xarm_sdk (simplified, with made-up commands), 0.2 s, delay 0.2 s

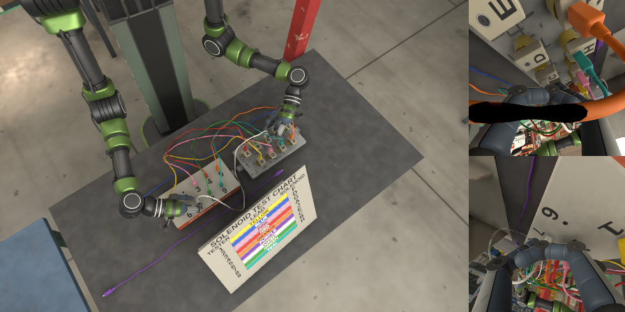R 596 -118 896, -3 62 -79, -74 -54 -40, 3, tips 0 -20 146, 12 -21 98, -12 22 145. L 476 262 904, 10 -57 -81, 90 -30 32, 0, tips 0 19 146, 12 22 98, -12 -18 147. Base. Camera 881 -116 1979, -33 18 -93, 46 89 1
right.set_servo_cartesian([596.1, -118.2, 896.5, -153.3, 28.4, -40.5])
right.set_gripper_position(18)
right.move_thumb(0.0, -19.7, 145.5)
right.move_index(11.5, -21.3, 97.8)
right.move_middle(-11.5, 21.7, 145.3)
left.set_servo_cartesian([475.7, 262.0, 904.2, 158.3, 28.9, 60.7])
left.set_gripper_position(0)
left.move_thumb(0.0, 19.0, 145.7)
left.move_index(11.5, 21.7, 97.6)
left.move_middle(-11.5, -17.7, 146.7)
base.move(0.0, 0.0, 0.0)

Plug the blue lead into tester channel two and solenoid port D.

right.set_servo_cartesian([597.2, -130.9, 972.8, -153.2, 28.4, -40.5])
right.set_gripper_position(8)
right.move_thumb(0.0, -19.8, 146.0)
right.move_index(11.5, -21.3, 98.3)
right.move_middle(-11.5, 18.5, 146.1)
left.set_servo_cartesian([474.2, 275.1, 980.2, 158.3, 28.9, 60.7])
left.set_gripper_position(3)
left.move_index(11.5, 21.3, 96.9)
left.move_middle(-11.5, -17.3, 145.8)
